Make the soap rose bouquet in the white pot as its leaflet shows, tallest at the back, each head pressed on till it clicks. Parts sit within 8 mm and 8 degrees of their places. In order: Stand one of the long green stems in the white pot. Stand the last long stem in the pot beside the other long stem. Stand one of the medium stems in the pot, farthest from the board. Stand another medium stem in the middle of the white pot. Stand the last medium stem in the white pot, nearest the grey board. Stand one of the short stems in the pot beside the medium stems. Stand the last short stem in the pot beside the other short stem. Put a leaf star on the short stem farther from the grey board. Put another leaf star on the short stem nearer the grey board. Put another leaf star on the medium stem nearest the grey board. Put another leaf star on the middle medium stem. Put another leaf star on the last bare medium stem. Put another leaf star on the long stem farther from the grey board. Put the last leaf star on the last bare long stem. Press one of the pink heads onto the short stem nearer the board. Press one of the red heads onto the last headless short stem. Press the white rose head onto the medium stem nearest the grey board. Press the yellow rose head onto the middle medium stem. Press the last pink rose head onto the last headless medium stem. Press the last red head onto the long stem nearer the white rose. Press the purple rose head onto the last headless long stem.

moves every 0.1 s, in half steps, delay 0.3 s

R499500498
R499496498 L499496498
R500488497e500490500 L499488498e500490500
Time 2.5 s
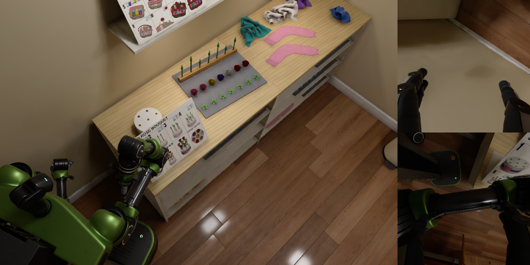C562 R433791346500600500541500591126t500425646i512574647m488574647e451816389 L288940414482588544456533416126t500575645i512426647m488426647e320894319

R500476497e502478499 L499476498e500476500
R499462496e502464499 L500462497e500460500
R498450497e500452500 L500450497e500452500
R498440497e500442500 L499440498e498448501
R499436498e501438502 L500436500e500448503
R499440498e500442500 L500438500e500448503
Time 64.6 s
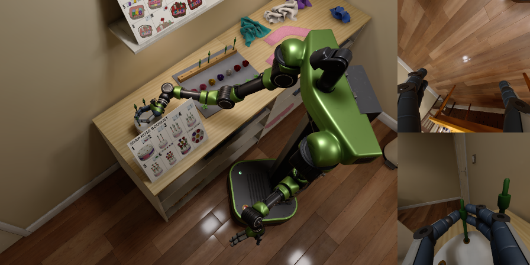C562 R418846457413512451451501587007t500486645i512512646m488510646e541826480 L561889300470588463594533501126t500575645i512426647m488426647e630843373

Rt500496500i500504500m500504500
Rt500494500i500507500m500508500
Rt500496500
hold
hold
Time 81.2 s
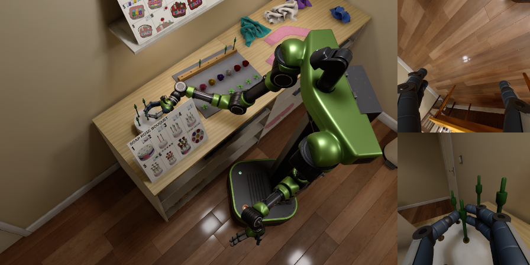C562 R429846467407514467467499594008t500485645i512511646m488509646e559837478 L561889300470588463594533501126t500575645i512426647m488426647e630843373

Rt500494500i500506500m500509500
Rt500497500
Ri500504500
Ri500502501
hold
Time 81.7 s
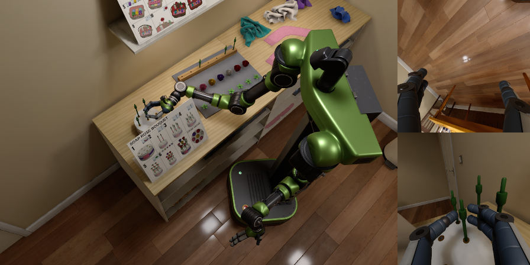C562 R429846467407514467467499594018t500480645i512516646m488514646e559837478 L561889300470588463594533501126t500575645i512426647m488426647e630843373

Ri500501501
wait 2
R506498501
R522496506
R541492515500502500500
R558492529500506500500
R570492546500512500500
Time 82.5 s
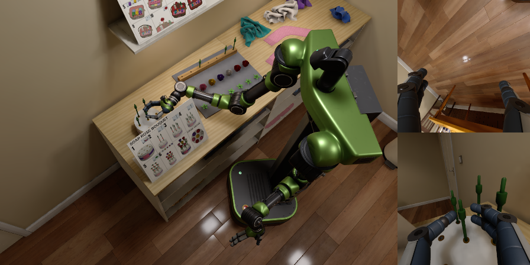C562 R430846467407514467467499594024t500479645i512520647m488520646e559838478 L561889300470588463594533501126t500575645i512426647m488426647e630843373

R576494568500518500500
R582494586500524503500
R586494598500528503500
R591494602500530503500
R591494602500532500500
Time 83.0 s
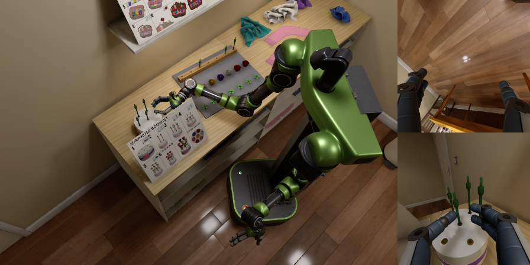C562 R444845479404514476476499597024t500479645i512520647m488520646e573843476 L561889300470588463594533501126t500575645i512426647m488426647e630843373

R591494599500532500500
R593494598501530502500
R595494597501530502500
R596496596501530502500
R598496595498532501500
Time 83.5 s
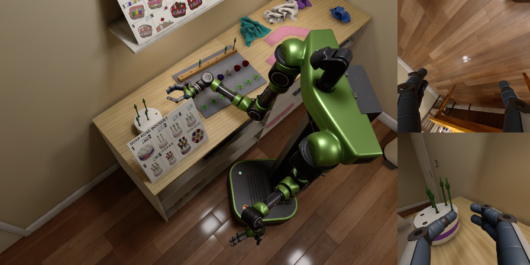C562 R461844499401514496496499600024t500479645i512520647m488520646e587846473 L561889300470588463594533501126t500575645i512426647m488426647e630843373

R600496593500532503500
R600494593501532502500
R598494592501530502500
R597494593500530500500
R597496593500530500500
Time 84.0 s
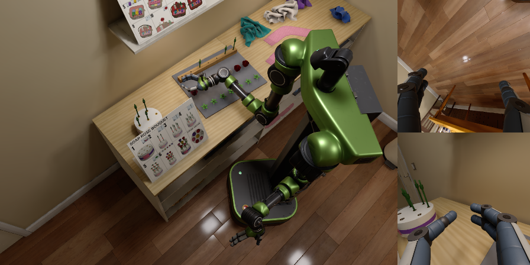C562 R484843522403513520520499598024t500479645i512520647m488520646e600847465 L561889300470588463594533501126t500575645i512426647m488426647e630843373

R598494595501532502500
R600496593501532502500
R600496593501532502500
R598496595500532500500
R598496595500532500500
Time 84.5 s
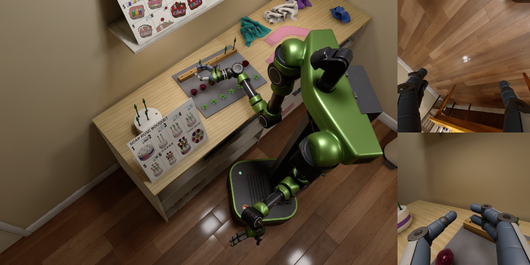C562 R505842542410512541541499591024t500479645i512520647m488520646e602847460 L561889300470588463594533501126t500575645i512426647m488426647e630843373

R596494596500532500500
R596496596500530500500
R595496597501530502500
R595498597501532502500
R593498598501532502500
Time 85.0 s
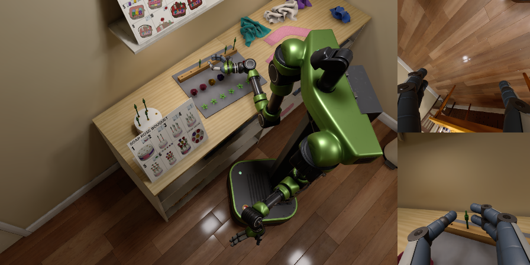C562 R524841561420512558559499581024t500479645i512520647m488520646e600847460 L561889300470588463594533501126t500575645i512426647m488426647e630843373

R591498599500532500500
R591498602500532500500
R588498602500532500500
R584498600500530500500
R578500594500530500500
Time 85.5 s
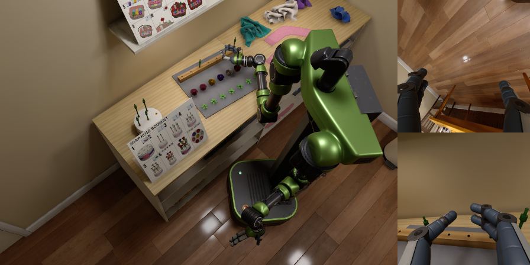C562 R544841582434511575575500566024t500479645i512520647m488520646e599847466 L561889300470588463594533501126t500575645i512426647m488426647e630843373

R563500578500528500500
R548500559500524500500
R531498537500520500500
R518498522500516500500
hold
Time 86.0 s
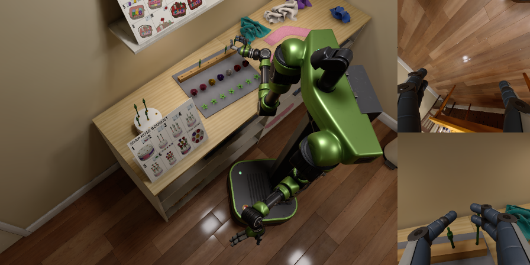C562 R562841604453511587588500548024t500479645i512520647m488520646e599846478 L561889300470588463594533501126t500575645i512426647m488426647e630843373

hold
R502498499
hold
hold
hold
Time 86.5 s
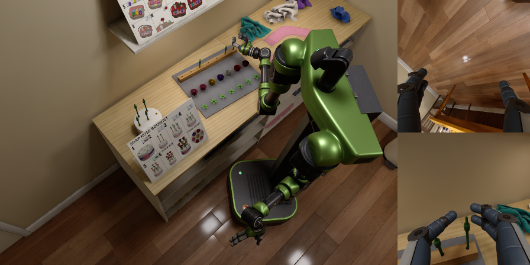C562 R564841607459511591591500541024t500479645i512520647m488520646e599846478 L561889300470588463594533501126t500575645i512426647m488426647e630843373

hold
hold
hold
hold
R499500498
hold
hold
R500498497
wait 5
R501514502
R502530503
R502548506501500502500
R501556509
R497552517
R494540522
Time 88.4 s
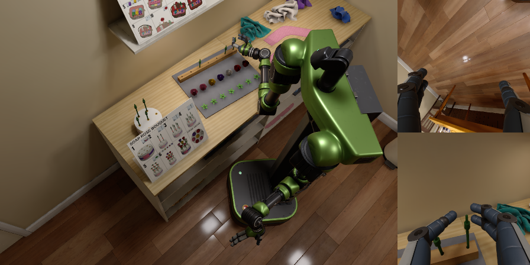C562 R564844607459511590591500541024t500479645i512520647m488520646e599846478 L561889300470588463594533501126t500575645i512426647m488426647e630843373

R493522517
hold
R500502500
hold
hold
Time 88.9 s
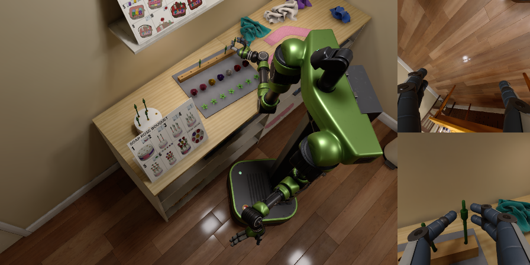C562 R563853611459510591591500541024t500479645i512520647m488520646e599846481 L561889300470588463594533501126t500575645i512426647m488426647e630843373

hold
Rt500503501i500495500m500497501
Rt500504501i500494500m500496501
Rt500504500m500496500
R502498499t500506500i500494500m500494500
Rt500506500i500494500m500494500
Rt500505500i500494500m500495500
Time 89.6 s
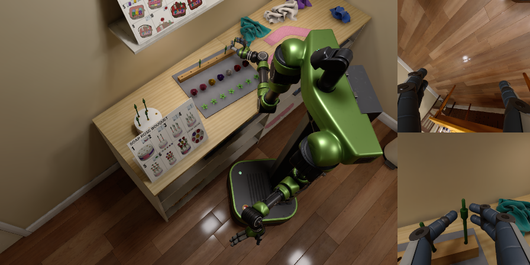C562 R563854611459510591591500541018t500481646i512516647m488517647e599846481 L561889300470588463594533501126t500575645i512426647m488426647e630843373

Rt500500499i500499499m500494499
Rm500494500
Rt500503499i500496499m500499500
Rt500513496i500490497m500495498
Rt500521491i500484494m500489494
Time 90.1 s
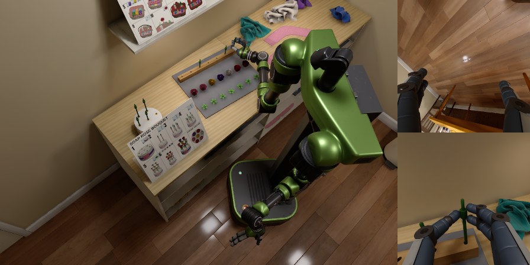C562 R563854611459510591591500541010t500485646i512513648m488511647e599846481 L561889300470588463594533501126t500575645i512426647m488426647e630843373

Rm500488494
Rt500518492i500484493m500487494
Ri500483493m500487494
hold
R502488499t500518491i500482492m500486493
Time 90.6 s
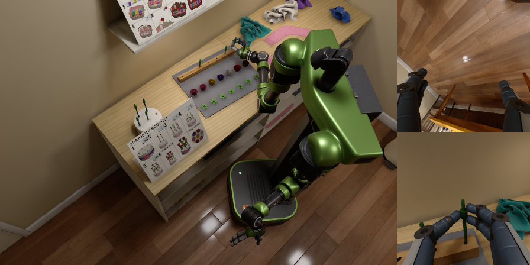C562 R563854611459510591591500541006t500488645i512512647m488510647e599846481 L561889300470588463594533501126t500575645i512426647m488426647e630843373

R502470499
R502450499t500519491m500485493
R500438497i500481492
R493438487500496500500t500520491
R482446471500490500500i500480491m500484492
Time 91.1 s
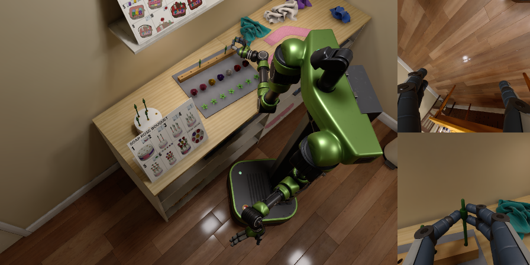C562 R563851611459510591591500541006t500488645i512512647m488510646e599846481 L561889300470588463594533501126t500575645i512426647m488426647e630843373

R463460445500482500500t500520490
R443476418500476500500t500521490
R429486398500470500500m500483492
R420490390500468500500t500522489i500479490
R418490389501466502500
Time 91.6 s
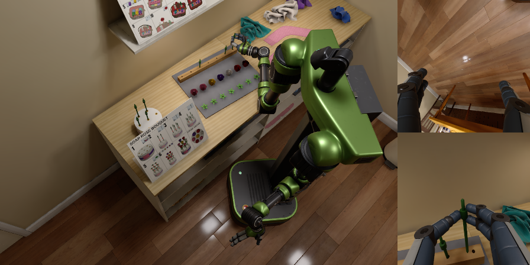C562 R559840605453511588588500547006t500488645i512512647m488510646e599846480 L561889300470588463594533501126t500575645i512426647m488426647e630843373

R413490390501466502500
R412490391501466502500
R411490394500468500500
R409490395500468500500
R408490396500468500500
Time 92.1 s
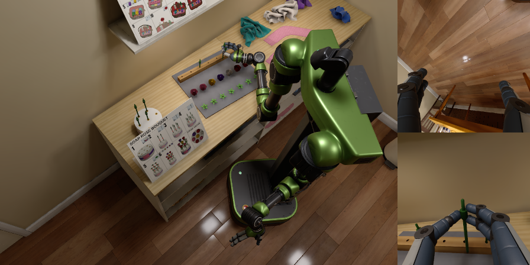C562 R539838580433511573574500568006t500488645i512512647m488510646e599847466 L561889300470588463594533501126t500575645i512426647m488426647e630843373

R408492396500466500500
R406492398500466500500
R405492399500466500500
R405490399500466500500
R406490400500466500500
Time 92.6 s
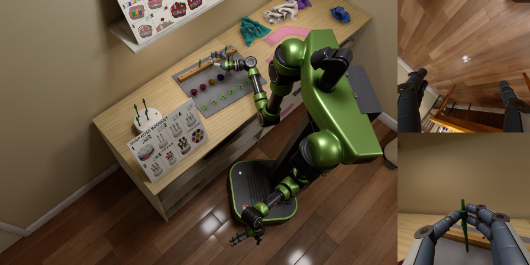C562 R519836557418511556556500583006t500488645i512512647m488510646e600847460 L561889300470588463594533501126t500575645i512426647m488426647e630843373

R404490401500468500500
R404492401500468500500
R403492400500468500500
R403492400500466500500
R403490400500466500500
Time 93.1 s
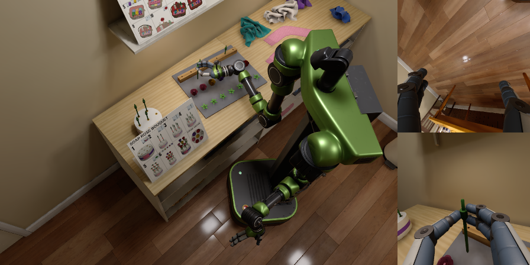C562 R498835535407511535535500594006t500488645i512512647m488510646e601847462 L561889300470588463594533501126t500575645i512426647m488426647e630843373

R404490401500466500500m500482491
R404490401500466500500
R403490403500466500500
R401490401500468500500
R401490401500468500500
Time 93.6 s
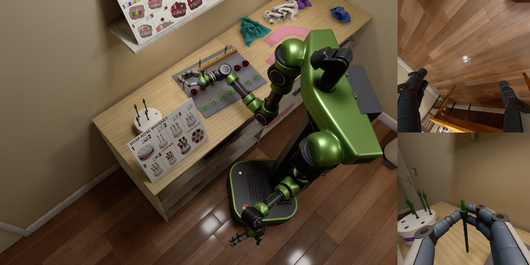C562 R479833516402512514514500599006t500488645i512512647m488510646e598847467 L561889300470588463594533501126t500575645i512426647m488426647e630843373

R401490401500468500500
R403490403500468500500
R406490405500468500500
R416490415500470500500
R434490432500472500500
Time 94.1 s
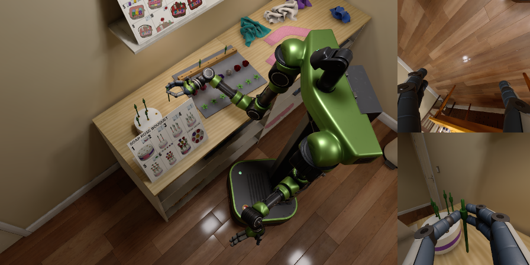C562 R455831492401512489489500599006t500488645i512512647m488510646e582845475 L561889300470588463594533501126t500575645i512426647m488426647e630843373

R453492452500478500500
R472494471500482500500
R487496485500488500500
R495496494500492500500
hold
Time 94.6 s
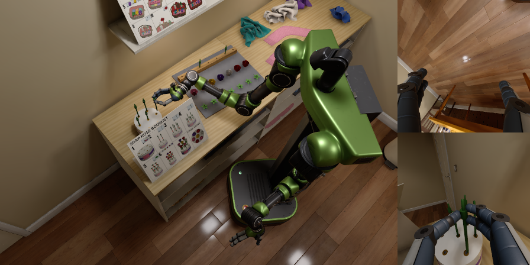C562 R441830477405511470470500595006t500488645i512512647m488510646e568841479 L561889300470588463594533501126t500575645i512426647m488426647e630843373

hold
Rt500521490
hold
hold
hold
hold
R504498499
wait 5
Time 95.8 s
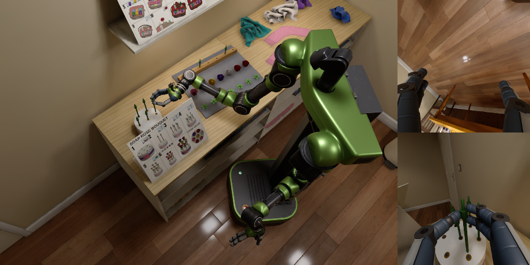C562 R441830477406512467467500594006t500488645i512512647m488510646e566840479 L561889300470588463594533501126t500575645i512426647m488426647e630843373

hold
R503502500
R503506500
R503510500
R502512499
R502512499
R502512499
R503510500
R503512500
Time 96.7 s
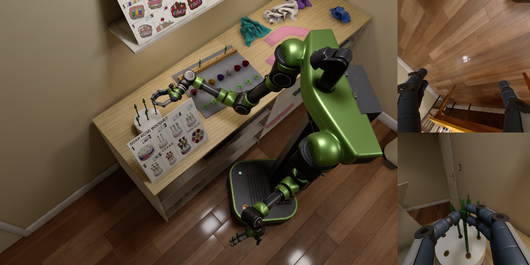C562 R441832477406512467467500594006t500488645i512512647m488510646e566840479 L561889300470588463594533501126t500575645i512426647m488426647e630843373

R503510500
R502508499
R502504499
R502502499
R502502499
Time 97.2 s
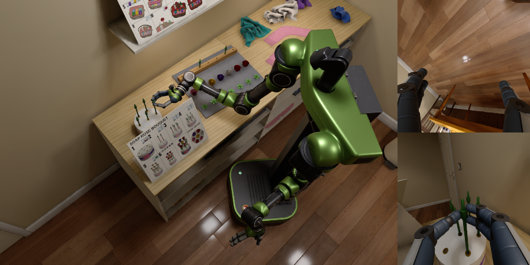C562 R441834477406511467467500594006t500488645i512512647m488510646e566841479 L561889300470588463594533501126t500575645i512426647m488426647e630843373

hold
R503502500
R503502500
R503504500
R502504499501500502500i500478489m500481490
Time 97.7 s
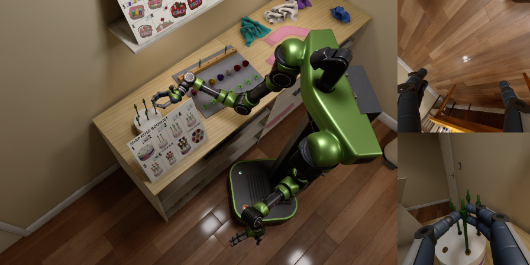C562 R441836477406512467467500594006t500488645i512512647m488510646e567841479 L561889300470588463594533501126t500575645i512426647m488426647e630843373

R502506499
R502508499
R502510499
R502512499
R502512499
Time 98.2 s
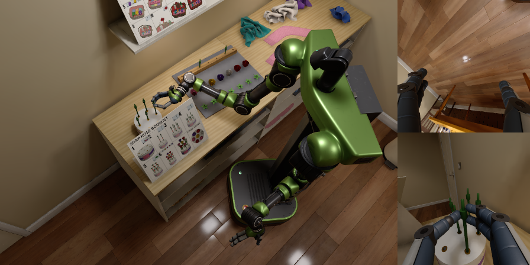C562 R441837477406511467467499594006t500487645i512512647m488509646e567841479 L561889300470588463594533501126t500575645i512426647m488426647e630843373

R502512499
R502512499
R503512500
R503512500
R503512500
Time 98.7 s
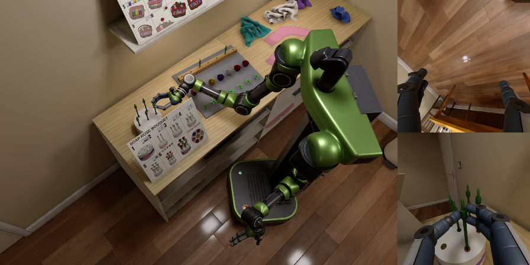C562 R441839477406511467467499594006t500487645i512512647m488509646e567841479 L561889300470588463594533501126t500575645i512426647m488426647e630843373

R502512499
R502512499
R502512499
R502512499
R502512499
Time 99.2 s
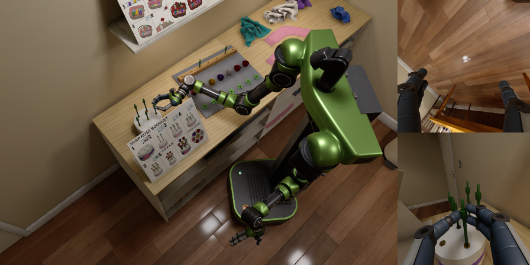C562 R441843477406511467467499594006t500487645i512512647m488509646e567841479 L561889300470588463594533501126t500575645i512426647m488426647e630843373

R503510498
R503508498
hold
R502502499t500520491
hold
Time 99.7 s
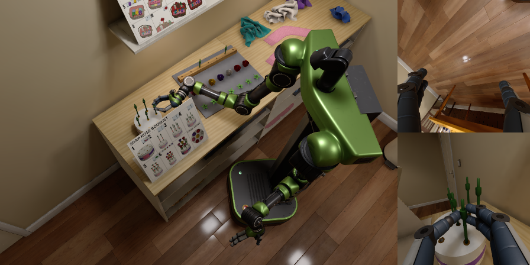C562 R441846477406511467467499594006t500487645i512512647m488509646e567841479 L561889300470588463594533501126t500575645i512426647m488426647e630843373

hold
Rt500516493i500484493m500486493
Rt500505498i500494498m500495498
Rt500499500i500501500m500501500
Rt500498500i500502500m500502500
Rt500497500i500503500m500503500
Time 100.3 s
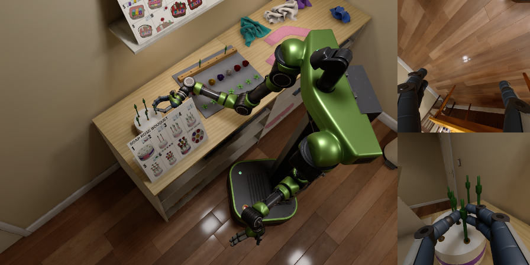C562 R441846477406511467467499594006t500487645i512512647m488509646e567841479 L561889300470588463594533501126t500575645i512426647m488426647e630843373

Rt500496500i500504500m500504500
Rt500493500i500508499m500508500
Rt500495500i500506499
hold
Ri500501500m500503500
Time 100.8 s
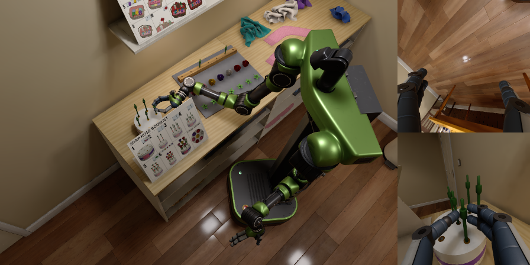C562 R441846477406511467467499594014t500483645i512515647m488513646e567841479 L561889300470588463594533501126t500575645i512426647m488426647e630843373

hold
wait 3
R506496501
R519494506
R538494515
R555492529500504500500
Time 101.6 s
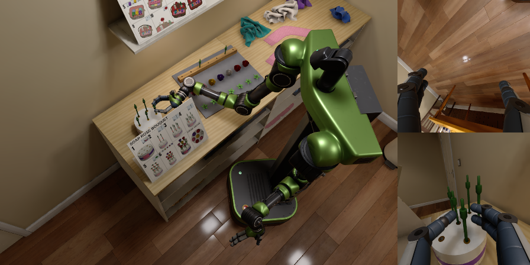C562 R441846477406511467467499594025t500478645i512521647m488520646e567841479 L561889300470588463594533501126t500575645i512426647m488426647e630843373

R567492545500506500500
R575490567500510500500
R578492587500514500500
R580494600500516500500
R582496606500516500500
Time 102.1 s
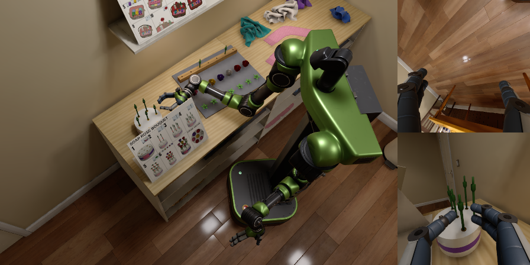C562 R450845482406511469469499595025t500478645i512521647m488520646e574843478 L561889300470588463594533501126t500575645i512426647m488426647e630843373

R582496606498516501500
R582496606498518501500
R580494607500518503500
R580496607501518502500
R580496607500516500500
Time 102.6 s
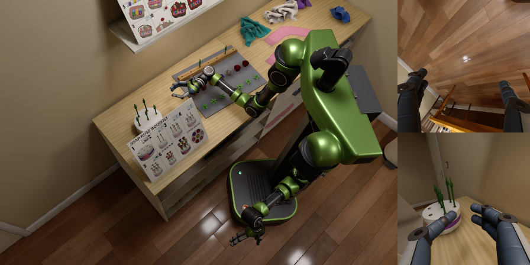C562 R467844504403511480480500598025t500478645i512521647m488520646e584845478 L561889300470588463594533501126t500575645i512426647m488426647e630843373

R580496607500516500500
R581496609500518500500
R581496609500518500500
R580496607500518500500
R578498609500518500500
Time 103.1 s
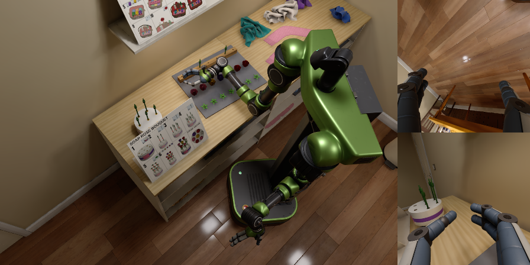C562 R486844530401511493493500600025t500478645i512521647m488520646e589846480 L561889300470588463594533501126t500575645i512426647m488426647e630843373

R577500610500518500500
R574504609500518500500
R567510607500516500500
R555516601500516500500
R539522581500516500500
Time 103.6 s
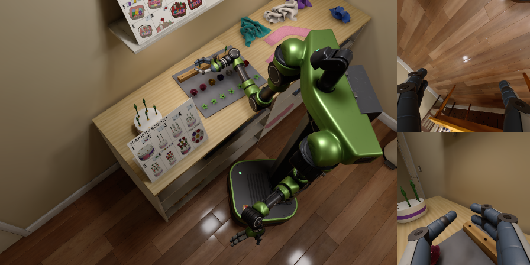C562 R502844554401511506506500600025t500478645i512521647m488520646e590844488 L561889300470588463594533501126t500575645i512426647m488426647e630843373

R522522558500514500500
R509518533500510500500
R503512518500508500500
hold
hold
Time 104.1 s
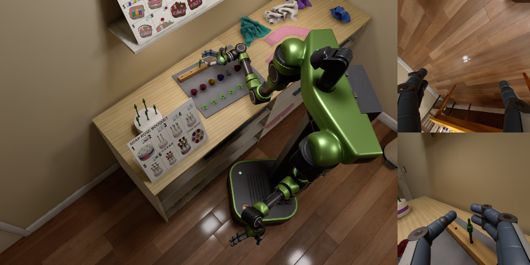C562 R510848570402510515516501599025t500478645i512521647m488520646e591842495 L561889301470588463594533501126t500575645i512426647m488426647e630843373

hold
hold
hold
hold
hold
R500496497
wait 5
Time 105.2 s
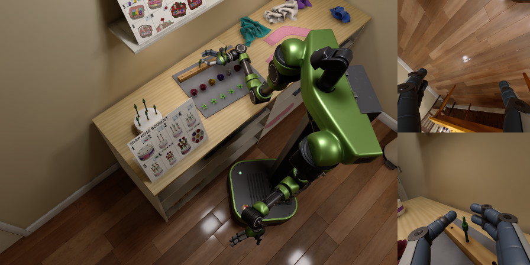C562 R510849572402511518518501598025t500478645i512521647m488520646e591842496 L561889300470588463594533501126t500575645i512426647m488426647e630843373

hold
R499514498
R497530500
R494548499
R492554499
R484550499
R480540500
R483522500
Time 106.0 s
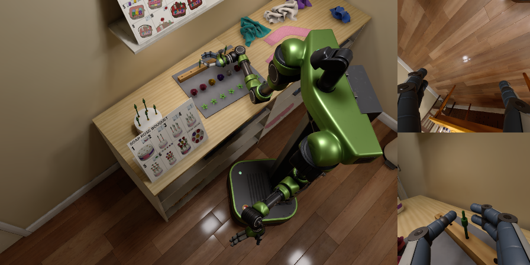C562 R509856572402510518518501598025t500478645i512521647m488520646e590842496 L561889300470588463594533501126t500575645i512426647m488426647e630843373

hold
R497500500
R502498499
hold
hold
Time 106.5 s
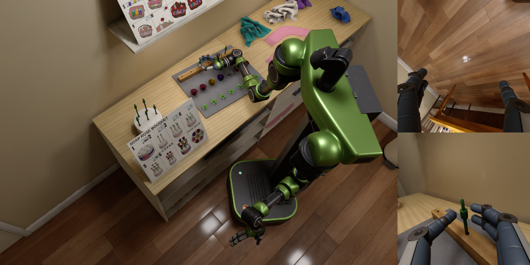C562 R506861572402510518518501598025t500478645i512521647m488520646e589841498 L561889300470588463594533501126t500575645i512426647m488426647e630843373

Rt500505500i500495500m500496500
hold
Rt500505500i500495500m500496500
Rt500505500i500495500m500496500
Rt500505500i500495500m500496500
Rt500505500i500495500m500496500
Rt500501500i500499500m500496500
Rm500496500
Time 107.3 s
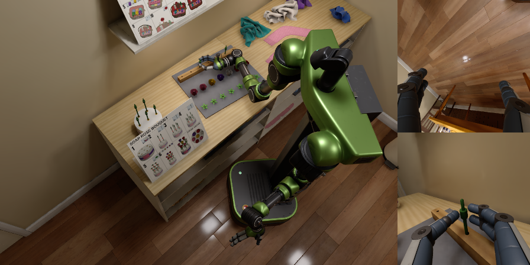C562 R506861572402510518518501598013t500485646i512515647m488516646e589841498 L561889300470588463594533501126t500575645i512426647m488426647e630843373

Rt500499499i500500499m500495500
Rt500506498i500495498m500498499
Rt500515494i500489496m500492497
Rt500522489i500483493m500487493
Rt500520490m500486493
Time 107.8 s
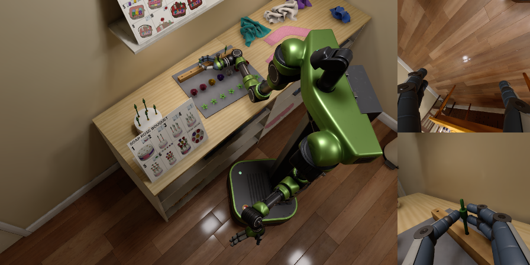C562 R506861572402510518518501598010t500485646i512514647m488511647e589841498 L561889300470588463594533501126t500575645i512426647m488426647e630843373

Ri500482493m500485493
Ri500482492
Ri500481492m500484493
R502494499t500519491
R502480499t500520490
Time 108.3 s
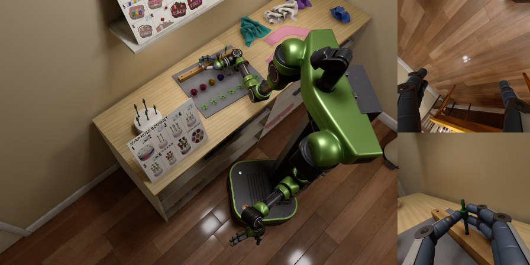C562 R506861572402510518518501598006t500489644i512513647m488511646e589841498 L561889300470588463594533501126t500575645i512426647m488426647e630843373

R502460499i500480491m500483492
R500442497
R501434494
R492438479500496500500
R480446458501490502500
R460454428501484502500
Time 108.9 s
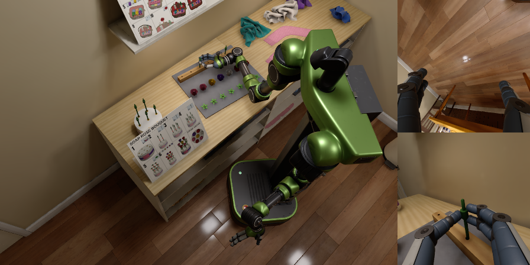C562 R506855572402511518518501598006t500489644i512513647m488511646e589841497 L561889300470588463594533501126t500575645i512426647m488426647e630843373

R447462403501480502500
R437466385500478500500
R435468379500476500500
R432468379500476500500
R433470380500476500500
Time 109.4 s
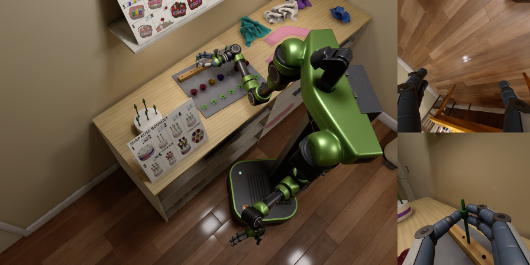C562 R500845562401511511511500599006t500489644i512513647m488511646e588843493 L561889300470588463594533501126t500575645i512426647m488426647e630843373

R432470382501476502500
R431470380501476502500
R431472380500476500500
R429472381500476500500
R429472381500476500500
